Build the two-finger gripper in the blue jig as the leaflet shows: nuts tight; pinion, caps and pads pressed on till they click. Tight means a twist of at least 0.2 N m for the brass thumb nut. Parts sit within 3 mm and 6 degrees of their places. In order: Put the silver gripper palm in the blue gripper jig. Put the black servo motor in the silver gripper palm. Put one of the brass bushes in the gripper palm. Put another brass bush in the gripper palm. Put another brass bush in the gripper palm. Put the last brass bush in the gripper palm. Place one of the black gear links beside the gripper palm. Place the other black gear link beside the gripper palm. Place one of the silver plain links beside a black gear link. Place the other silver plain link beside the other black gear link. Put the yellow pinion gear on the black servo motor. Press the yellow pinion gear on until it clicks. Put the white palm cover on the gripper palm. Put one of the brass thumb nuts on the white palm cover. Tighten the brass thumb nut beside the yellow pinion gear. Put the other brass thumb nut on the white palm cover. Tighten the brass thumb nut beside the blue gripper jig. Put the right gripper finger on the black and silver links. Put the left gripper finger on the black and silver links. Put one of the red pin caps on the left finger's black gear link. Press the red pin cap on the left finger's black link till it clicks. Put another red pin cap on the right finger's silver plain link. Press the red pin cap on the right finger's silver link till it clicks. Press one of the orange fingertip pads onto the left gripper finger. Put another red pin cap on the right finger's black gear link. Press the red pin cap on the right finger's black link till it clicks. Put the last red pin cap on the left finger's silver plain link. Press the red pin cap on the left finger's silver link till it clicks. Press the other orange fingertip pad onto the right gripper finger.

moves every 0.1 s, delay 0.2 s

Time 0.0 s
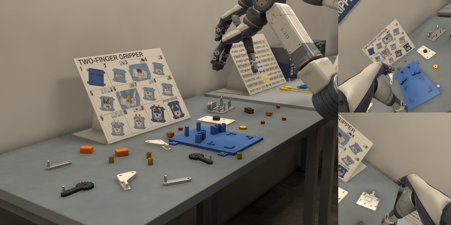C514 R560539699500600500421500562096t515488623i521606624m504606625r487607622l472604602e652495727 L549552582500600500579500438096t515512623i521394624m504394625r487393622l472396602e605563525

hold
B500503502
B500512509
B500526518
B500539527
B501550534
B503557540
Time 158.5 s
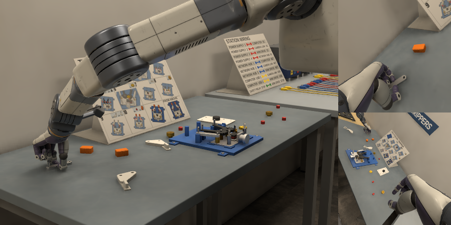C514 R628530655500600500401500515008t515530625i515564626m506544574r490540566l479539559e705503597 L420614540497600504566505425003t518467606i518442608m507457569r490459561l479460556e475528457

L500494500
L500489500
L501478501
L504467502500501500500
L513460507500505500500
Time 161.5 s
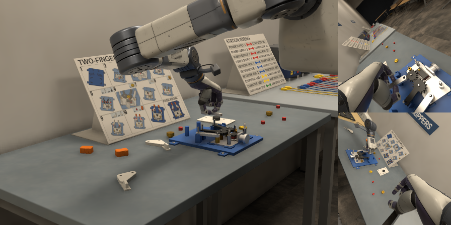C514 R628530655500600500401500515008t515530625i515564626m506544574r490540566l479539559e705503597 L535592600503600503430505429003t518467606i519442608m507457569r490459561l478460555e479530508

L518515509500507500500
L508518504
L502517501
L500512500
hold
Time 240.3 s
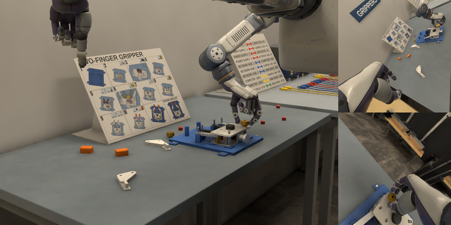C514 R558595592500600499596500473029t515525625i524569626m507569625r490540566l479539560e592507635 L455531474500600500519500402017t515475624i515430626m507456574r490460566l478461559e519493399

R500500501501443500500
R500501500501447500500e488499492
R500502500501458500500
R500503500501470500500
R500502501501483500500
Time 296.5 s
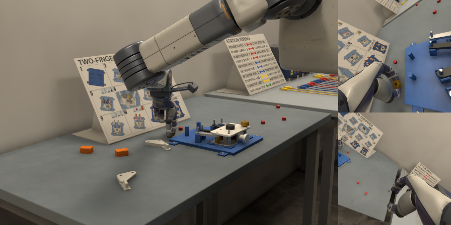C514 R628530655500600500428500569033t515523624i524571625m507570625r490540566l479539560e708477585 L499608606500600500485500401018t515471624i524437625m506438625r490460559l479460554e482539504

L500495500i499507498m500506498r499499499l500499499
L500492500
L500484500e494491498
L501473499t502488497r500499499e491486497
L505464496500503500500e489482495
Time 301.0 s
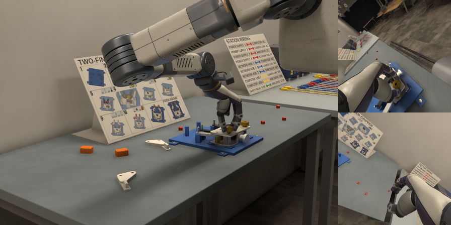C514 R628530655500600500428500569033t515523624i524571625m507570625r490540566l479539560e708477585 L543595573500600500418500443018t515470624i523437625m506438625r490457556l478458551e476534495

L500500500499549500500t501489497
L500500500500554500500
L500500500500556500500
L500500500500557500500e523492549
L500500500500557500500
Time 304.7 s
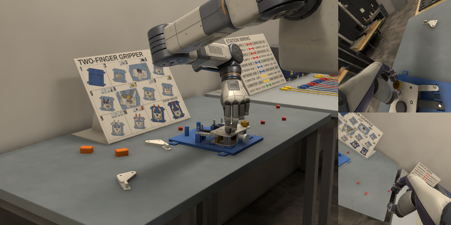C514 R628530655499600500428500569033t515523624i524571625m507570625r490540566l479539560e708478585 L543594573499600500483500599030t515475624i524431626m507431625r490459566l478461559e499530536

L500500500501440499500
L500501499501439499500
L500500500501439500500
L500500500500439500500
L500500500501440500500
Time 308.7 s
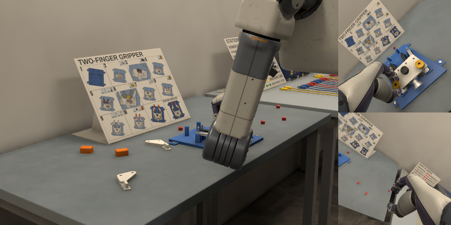C514 R628530655499600500428500569033t515523624i524571625m507570625r490540566l479539560e708477585 L543595573499600499561500421019t516472624i524438625m506437625r490460559l479460554e530580485

L499500500500561499500t500489497
L499500500500561499500r499499499l500499499
L499500500500560499500
L498500501500560499500
L498500501500561499500
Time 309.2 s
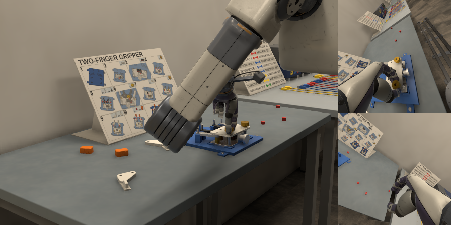C514 R628530655500600500428500569033t515523624i524571625m507570625r490540566l479539560e708478585 L543596573499600499466499406019t515471624i524438625m506437625r490458556l478458551e500566479

L499500501500561498500e484475538
L499500501500561499500
L499500501500561499500
L499500501500561499500
L500500502499561499500e509481556
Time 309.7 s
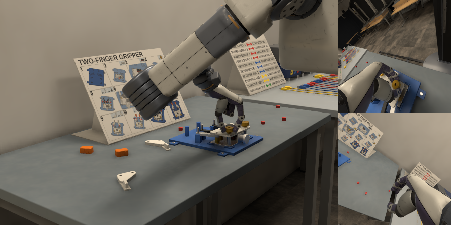C514 R628530655500600500428500569033t515523624i524571625m507570625r490540566l479539560e708477585 L543596573499600500403499478019t515471624i524438626m506436625r490458556l478458551e488552494

L500500502499560500500
L500500502500561501500e515476554
L501500501500561500500e515467553
L500500501500561500500e514459551
L500500501499561501500e516456547
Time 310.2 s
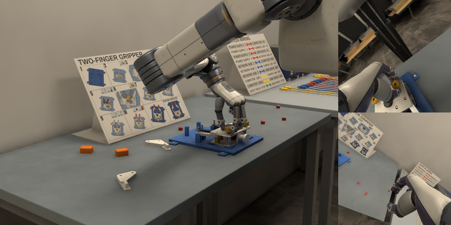C514 R628530655500600500428500569033t515523624i524571625m507570625r490540566l479539560e708478585 L543596573500600501429499570019t515471624i524438626m506436625r490458556l478458551e492543519

L500500501500561501500
L500500501499561501500e521491524
L500500500499560501500e518504513
L500500500500558501500t499490497m500505499r500499499e513504509
L500500500500553501500e506488510
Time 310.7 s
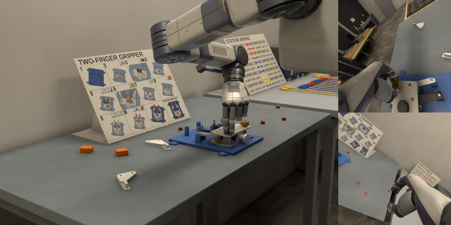C514 R628530655500600500428500569033t515523624i524571625m507570625r490540566l479539560e708477585 L543596573501600500520500598019t515471624i524438626m506436625r490458556l478458551e500529538

L501500501500539501500
L501500501500526500500e502472513
L501500500500517500500t499492498i499505499m500503499e508443524
L498500500500510501500i499504499e512439525
L498499500500504501500
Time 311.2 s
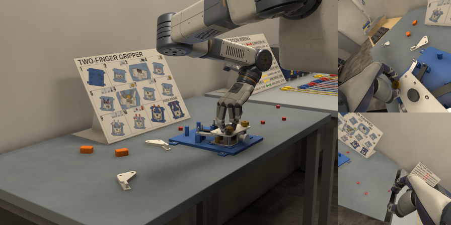C514 R628530655500600500428500569033t515523624i524571625m507570625r490540566l479539560e708477585 L543596573500600500576500565019t514471624i524438625m507437625r490457556l478458551e503524542

Lt500490498i499504499m500504499
hold
Lt500492499m500503499
L499500500t500491498
hold
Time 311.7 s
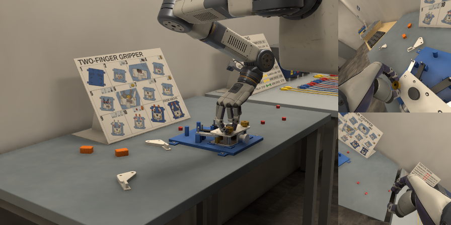C514 R628530655500600500428500569033t515523624i524571625m507570625r490540566l479539560e708477585 L543596573500600501582500558019t514472624i523439626m507437625r490457556l478458551e506509549

Lt500496499i500501500m500501500
Lt500501500i500499500m500499500
Lt500503500i500498500m500498500
Lt500504500i500495500m500496500
Lt501504500i500493500m500495500r500501502l500501501
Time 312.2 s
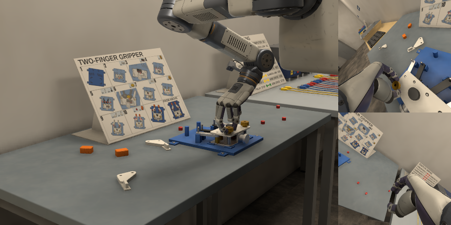C514 R628530655500600500428500569033t515523624i524571625m507570625r490540566l479539560e708477585 L542596573500600500582500558022t513474625i523438626m507436626r490457556l478458551e506509548

Lt501502500r500502506l501502505
Lt501499500r500500505l500501503
Lr500501503l501501505
Lr500500502
Lr500500502l501501504
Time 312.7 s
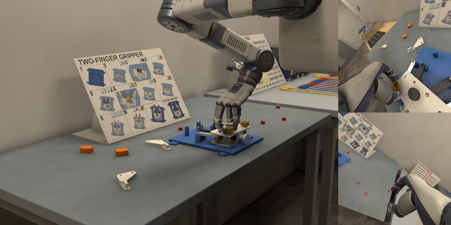C514 R628530655500600500428500569033t515523624i524571625m507570625r490540566l479539560e708477585 L542596573500600500582500558031t514477624i523431626m507431626r490458561l478459555e506509548

L502499500500494500500r500500502e500507499
L503498500500485499500r500500502e494521492
L502498500500471499500r500500502e490540484
L500498500500459499500e489554476
L499499500500449500500r500501501e491551475
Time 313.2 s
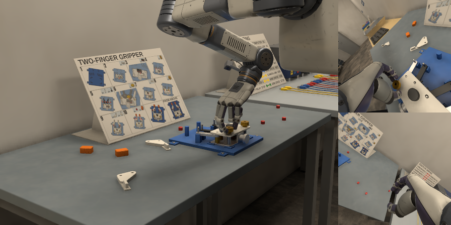C514 R628530655499600500428500569033t515523624i524571625m507570625r490540566l479539560e708477585 L543595573500600500574500567030t514476624i523431626m507431626r490459564l479461559e505512547

L498500499499444500500r500501501
L499501499499441500500e485507484
L500500500500441500500
L500499501501441501500e476501476
L500500500500440500500
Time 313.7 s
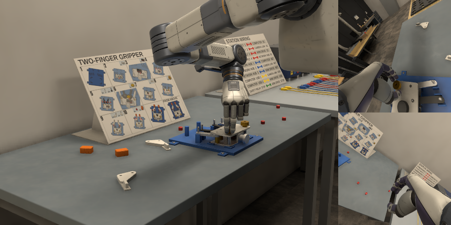C514 R628530655499600500428500569033t515523624i524571625m507570625r490540566l479539560e708478585 L543595573500600500495500600030t514476624i523431626m507431626r490460566l479461559e500530537

L500500499500440499500
L500500499501440499500
L500500499501440500500
L500500500501441500500
L500500500501440500500
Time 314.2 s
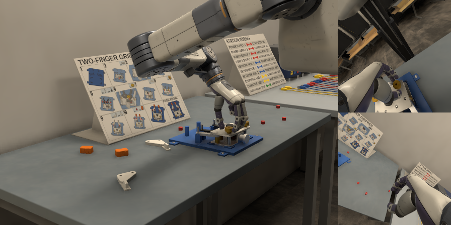C514 R628530655499600500428500569033t515523624i524571625m507570625r490540566l479539560e708478585 L543595573499600500414500551030t514476624i523431626m507431626r490460566l479461559e488534521

L501500500501440499500
L501500500501441499500
L502500499502441499500e504527451
L502499500502441500500e516539454
L502499499501442501500
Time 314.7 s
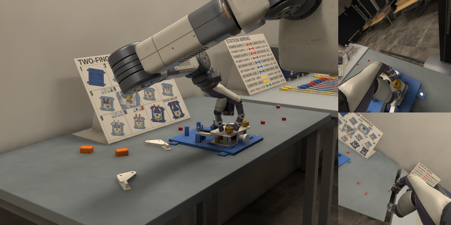C514 R628530655499600500428500569033t515523624i524571625m507570625r490540566l479539560e708478585 L542595573500600499411499455030t514476624i523431626m507431626r490460566l479461559e480539498

L501498500501442501500e530540475
L501499501501441501500
L501499501501440501500
L501499501501440501500
L501499501501442502500
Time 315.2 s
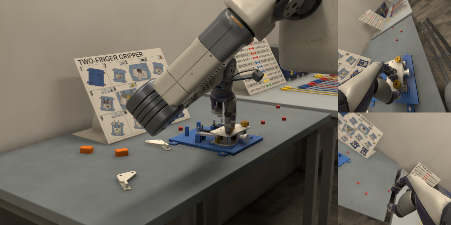C514 R628530655499600500428500569033t515523624i524571625m507570625r490540566l479539560e708477585 L543595573501600499487499401030t514476624i523431626m507431626r490460566l479461559e491558482

L502499501501446502500e554531522
L502500501500454502500
L501501501500464501500
L501501501500477501500
L501500500
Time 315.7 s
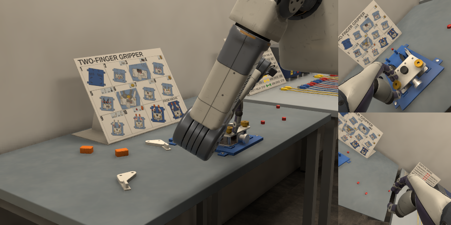C514 R628530655500600500428500569033t515523624i524571625m507570625r490540566l479539560e708477585 L543595573501600500568499427030t514476624i523431626m507431626r490460566l479461559e515574488

hold
hold
hold
Le495497503
Le481490509
Le468483516
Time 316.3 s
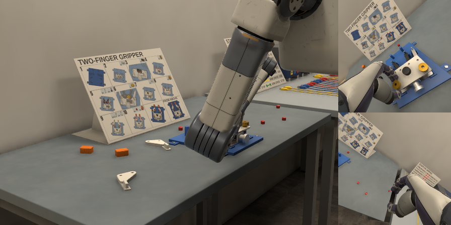C514 R628530655500600500428500569033t515523624i524571625m507570625r490540566l479539560e708477585 L543596573500600500578500437030t514476624i523431626m507431626r490460566l479461559e522577491

Le463477520
Le464474522
Le466471522
Le468469523
Le472468524
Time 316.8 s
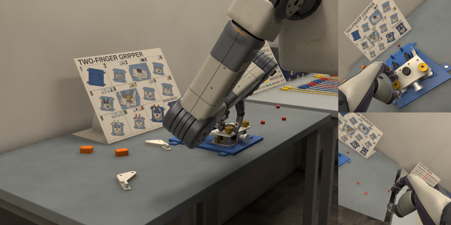C514 R628530655500600500428500569033t515523624i524571625m507570625r490540566l479539560e708477585 L543596573500600500578500437030t514476624i523431626m507431626r490460566l479461559e508569497

Le474466525
Le477465526
Le480462527
Lt501494500i500506500m500506500e484464525
hold
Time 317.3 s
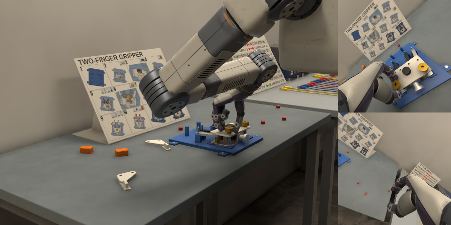C514 R628530655500600500428500569033t515523624i524571625m507570625r490540566l479539560e708478585 L543596573500600500578500437030t514476624i523431626m507431626r490460566l479461559e495553509

L500501500t500495500i500506500m500506500
Lt500500499i500506500m500506500
Li500507499m500501499
Lt501494499i500502499m499502499
Lt501488498i499502498m499503498r500500498l500500498
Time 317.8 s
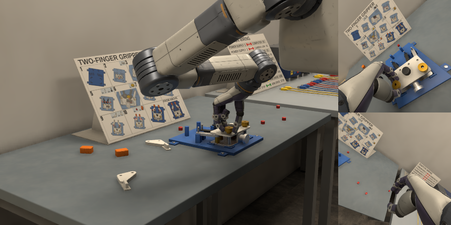C514 R628530655500600500428500569033t515523624i524571625m507570625r490540566l479539560e708478585 L543596573500600500578500437021t515473625i524437626m507437626r490460566l479461559e491544515

Lr500500497
L500500500500502500500t501490498i499504499r500500497l501500497
L499500501500510500500t501491498m500504498r500500497e492490498
L499500501500521500500r500500497l501500498
L499500500500534500500r500500497l500500498e475472486
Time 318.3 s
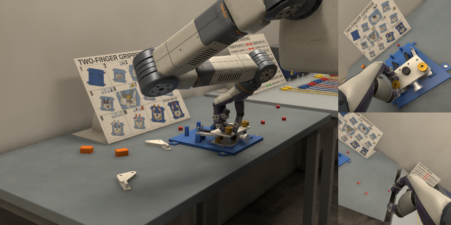C514 R628530655500600500428500569033t515523624i524571625m507570625r490540566l479539560e708478585 L543596573500600500577500436019t515471624i524437625m506437625r490460563l479461557e491544515

L500500500500545500500t500490498i500505499m500504499r500500497l500500498
L500500500500553500500t500488497i499506498m500505499r500499497l500500498e467456477
L499500500500557500500l500499498
L500500500500559499500m500505498r500499498l500499498e476444488
L500501500500560499500e485434505
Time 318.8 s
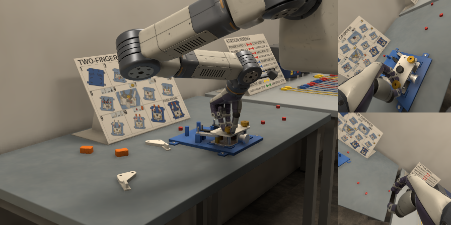C514 R628530655499600500428500569033t515523624i524571625m507570625r490540566l479539560e708477585 L543596573499600499529500404018t516471625i524438626m506438625r490460559l479460554e479531509

L500500500500557499500t499488496r499499499l500499499
L501500500500553499500
L500500501500542499500
L499499501500528499500t499488497r500498499
L498499502500519499500
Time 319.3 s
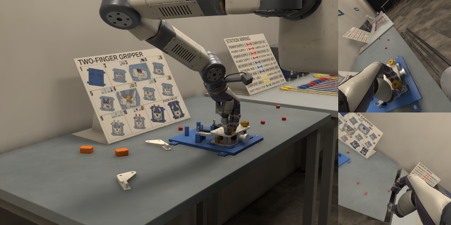C514 R628530655500600500428500569033t515523624i524571625m507570625r490540566l479539560e708477585 L543596573499600500440499420018t515471624i523438625m506438625r490459557l478459551e475499514

L499500502500516500500e523476525
L499500501500515500500
L499500501500516500500e510494510
L499500501499517500500e508496508
L500500501500520501500
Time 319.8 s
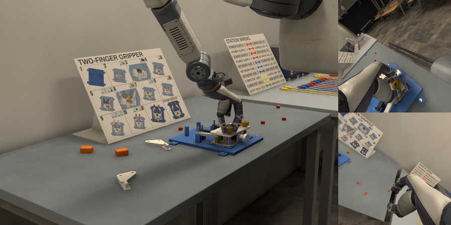C514 R628530655500600500428500569033t515523624i524571625m507570625r490540566l479539560e708477585 L543596573500600501415501447018t515471624i523438625m506438625r490457556l478459551e487481530

L500500502500533500500e511502513
L501500501500548500500e510513515
L501500501500557500500e507526514
L500500501500560501500e505534512
L500500501500560501500e506542512
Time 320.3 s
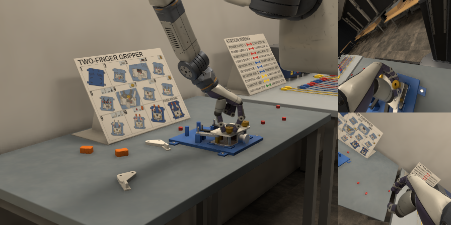C514 R628530655500600500428500569033t515523624i524571625m507570625r490540566l479539560e708478585 L543596573501600500402501482018t515471624i524438625m506437625r490457556l478459551e491482535

L500500501500560501500e509544513
L501501501500560500500e514545513
L501501501500560500500e515544510
L501500501500560501500e518541511
L501501501500559501500
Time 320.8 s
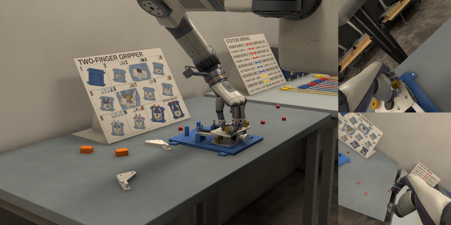C514 R628530655500600500428500569033t515523624i524571625m507570625r490540566l479539560e708478585 L543596573500600500431500573018t515471624i523438625m506437625r490457556l478459551e495500541

L501500501500560501500
L501500501501560501500
L501500501501559500500
L501500500500559500500
L500500500499559500500e510489507
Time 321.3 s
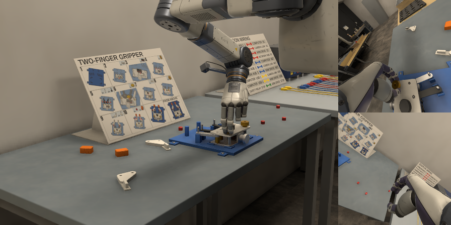C514 R628530655500600500428500569033t515523624i524571625m507570625r490540566l479539560e708478585 L543596573500600500533500594018t514471624i523438625m506437625r490457556l478459551e505508548

L500501500500560501500e495507496
L500501500500560500500e480521485
L500501500500559500500e472529477
R499500499501500499500 L500501500500559500500e469528472
L500500500501559500500e467515470
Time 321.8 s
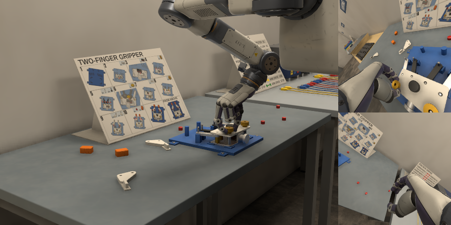C514 R629530655499600499428500569033t515523624i524571625m507570625r490540566l479539560e708477585 L543596573500600500597500522018t514471624i523438625m506437625r490457556l478459551e505507548

L500500500501559499500e467495472
L499501499501559499500e465492466
L499501499500556500500e462502456
L499500499500551500500e462509449
L499500500501541499500
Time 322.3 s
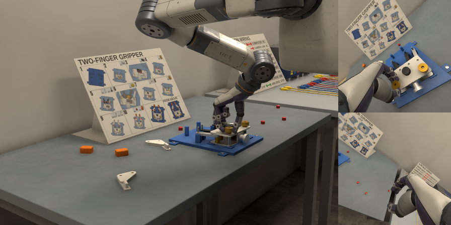C514 R628530655500600500428500569033t515523624i524571625m507570625r490540566l479539560e708477584 L543596573500600500573500432018t514471624i523438625m506437625r490457556l478459551e490511535

R499500500 L499500500501529499500
L499500500500516499500
hold
hold
hold
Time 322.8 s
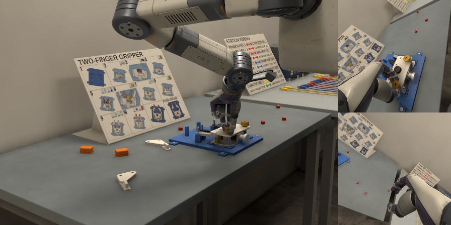C514 R628530655500600500428500569033t515523624i524571625m507570625r490540566l479539560e708477585 L543596573499600500520500402018t515471624i523438625m506437625r490457556l478459551e479510521

hold
Lt498489497
Lt499495499i500503499m500502499
Lt500501500i500499500m500499500
Lt500502500i500497500m500498500
Lt500504500i500496500m500496500
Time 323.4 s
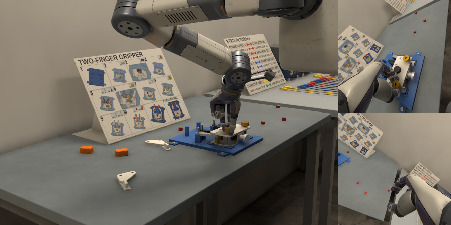C514 R628530655500600500428500569033t515523624i524571625m507570625r490540566l479539560e708477585 L543596573500600500519500402019t515472624i524438625m506437625r490457556l478459551e479509521

Lt500504500i500496500m500496500
Lt500502500i500496500m500496500r500501501l500501501
Lr500501502l500501504
Lr500502506l500501503
Lr500501504l501501506
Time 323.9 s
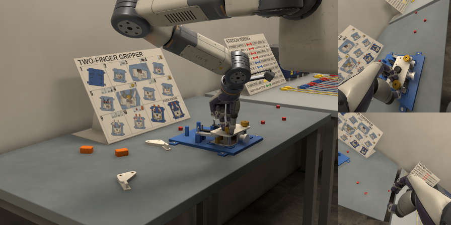C514 R628530655500600500428500569033t515523624i524571625m507570625r490540566l479539560e708477585 L543596573500600500519500402029t515476624i524432625m506432625r490457556l478459551e479509520

Lr500503504l501501504
L500499500500495500500r500502503l501501504
L500498500500486500500r500501503
L501498500500473500500
L501498500500462500500
